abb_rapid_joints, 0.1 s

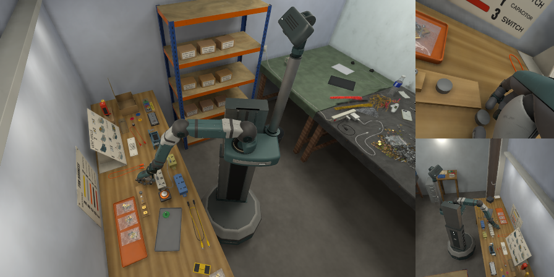R joints 84 78 78 -14 13, 151 -630 -2, 14 -1 -99, -7 -100 0, 18, tips 17 24 106, 17 71 108, 6 44 74. Torso joints 794. Base. Camera 866 -132 1311, -66 -6 -75, -9 100 0
MoveAbsJ [83.8,77.9,78.3,-13.7,13.1], vmax, fine, tool0;
g_MoveTo 18.4;
Set_thumb [16.7,23.6,106.3];
Set_index [16.9,70.6,107.7];
Set_middle [6.2,43.5,74.2];
Set_torso [794.2];
Set_base [0.0,0.0,0.0];

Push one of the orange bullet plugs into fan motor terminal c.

MoveAbsJ [83.8,78.4,77.9,-13.9,13.1], vmax, fine, tool0;
g_MoveTo 18.8;
Set_thumb [16.6,23.4,106.3];
Set_index [16.5,70.9,107.6];
Set_middle [6.2,43.4,73.6];
Set_base [-0.1,0.0,0.0];
